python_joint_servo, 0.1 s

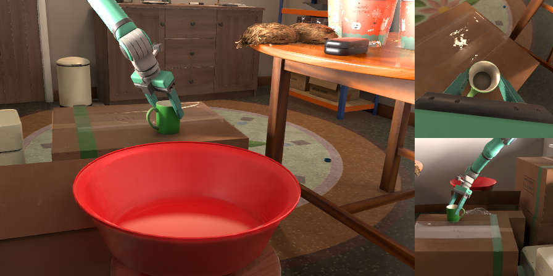R joints 67 -59 -56 69 -26 -61 62, 115 639 518, -29 49 -82, 87 50 0, 78. Camera 1333 122 880, -83 45 -32, 47 88 4
arm.servo_j([1.169, -1.034, -0.974, 1.210, -0.452, -1.067, 1.084])
arm.gripper.move(0.078)

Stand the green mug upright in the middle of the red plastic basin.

arm.servo_j([1.157, -1.050, -0.974, 1.244, -0.457, -1.085, 1.084])
arm.gripper.move(0.068)
